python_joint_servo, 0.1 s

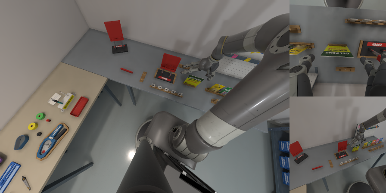R joints 3 23 8 111 -18 51 -105, 566 36 177, 3 1 -100, -16 99 0, 144, tips 0 -85 176, 30 125 157, 0 82 178, -30 125 157. Torso joints 823. Base. Camera -11 184 816, 31 18 -93, 50 -87 0
arm.servo_j([0.045, 0.406, 0.134, 1.938, -0.306, 0.893, -1.839])
arm.gripper.move(0.144)
arm.move_thumb(0.000, -0.085, 0.176)
arm.move_index(0.030, 0.125, 0.157)
arm.move_middle(0.000, 0.082, 0.178)
arm.move_ring(-0.030, 0.125, 0.157)
torso.move(0.823)
base.move(0.000, 0.000, 0.000)

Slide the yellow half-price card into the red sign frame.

arm.servo_j([0.045, 0.422, 0.133, 1.935, -0.304, 0.879, -1.833])
arm.gripper.move(0.134)
arm.move_thumb(0.000, -0.080, 0.176)
arm.move_middle(0.000, 0.077, 0.178)
arm.move_ring(-0.030, 0.124, 0.156)
